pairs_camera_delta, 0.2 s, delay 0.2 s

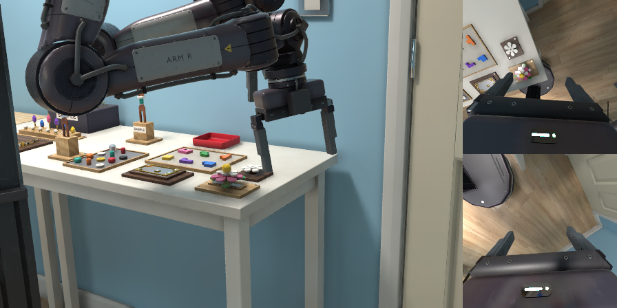R 115 3 990, 18 96 21, 93 -24 29, 110. L 76 -111 1198, 3 96 26, 50 21 -84, 110. Base. Camera 410, -3 -96 -26

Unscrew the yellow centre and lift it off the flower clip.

R: position x=-31 y=-10 z=+27 rotation rx=+2.7 ry=+1.8 rz=+7.8 | L: position x=+0 y=+0 z=+0 rotation rx=+0.0 ry=+0.0 rz=-0.1 | base forward=+0 left=+0 turn_left=+0.0
